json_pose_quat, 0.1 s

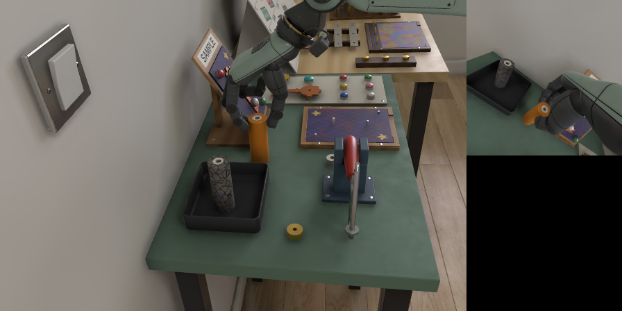R 752 -167 96, 0 0 -100, 100 -7 0, 31, tips 19 31 149, 31 81 150, 8 82 150, -13 48 80. Base. Camera 688 538 530, 13 -80 -58, -99 -9 -10
{"arm": {"position": [0.752, -0.167, 0.096], "rotation": [0.000, -0.732, -0.681, 0.000], "gripper": 0.031, "thumb": [0.019, 0.031, 0.149], "index": [0.031, 0.081, 0.150], "middle": [0.008, 0.082, 0.150], "ring": [-0.013, 0.048, 0.080]}, "base": [0.000, 0.000, 0.000]}

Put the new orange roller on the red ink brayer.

{"arm": {"position": [0.753, -0.167, 0.096], "gripper": 0.030, "thumb": [0.019, 0.032, 0.148], "middle": [0.008, 0.079, 0.149], "ring": [-0.013, 0.048, 0.079]}}
